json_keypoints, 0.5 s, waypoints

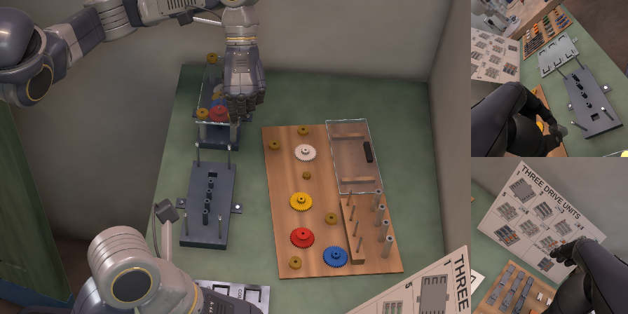R 491 -239 305, 0 0 -100, 100 0 0, 96, tips 15 -12 123, 21 106 124, 4 106 125, -13 107 122, -28 104 102. L 451 303 163, 2 -2 -100, -13 99 -2, 2, tips 17 -34 124, 17 -56 126, 6 -45 62, -10 -43 55, -22 -42 50. Base. Camera 523 -634 1166, -5 64 -77, 100 9 1
{"right": {"points": [491.5, -239.5, 425.2, 433.2, -239.4, 305.3, 549.2, -239.5, 305.0], "thumb": [14.9, -12.0, 123.1], "index": [21.1, 105.6, 124.2], "middle": [3.9, 106.3, 125.3], "ring": [-12.5, 106.7, 121.6], "little": [-28.2, 104.4, 102.2]}, "left": {"points": [448.0, 305.0, 282.9, 449.3, 313.8, 162.7, 452.1, 292.2, 163.2], "thumb": [16.9, -33.8, 123.9], "index": [16.9, -56.2, 125.7], "middle": [6.4, -44.9, 62.5], "ring": [-10.1, -43.4, 55.5], "little": [-22.0, -42.0, 50.5]}, "base": [0.0, 0.0, 0.000]}

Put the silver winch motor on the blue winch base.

{"right": {"points": [491.4, -239.7, 425.2, 433.3, -239.5, 305.2, 549.3, -239.6, 305.2]}, "left": {"points": [419.4, 256.1, 219.1, 422.9, 262.9, 98.9, 422.2, 242.7, 99.4], "thumb": [17.9, -50.8, 117.9], "index": [19.2, -39.1, 118.8], "middle": [6.4, -44.9, 62.3], "ring": [-10.2, -43.7, 55.3], "little": [-21.5, -41.5, 50.8]}, "base": [0.0, -0.1, 0.000]}
